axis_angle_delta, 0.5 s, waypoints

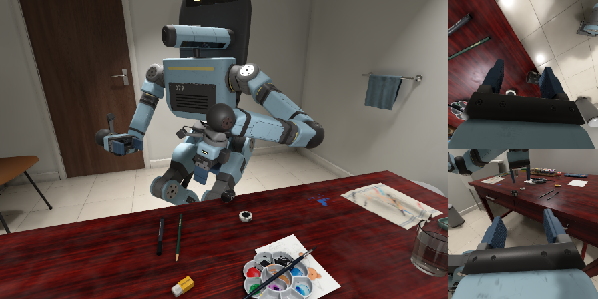R 576 43 865, 12 99 -1, 99 -12 12, 69. L 606 391 850, 6 -25 -97, -100 -4 -5, 66. Camera 1134 741 1163, -82 -45 -35, -48 88 -1

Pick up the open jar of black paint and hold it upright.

right position: 0.0 0.0 0.0
left position: -2.6 2.0 -0.8; rotation: 0.39 -0.09 -0.91 38.1
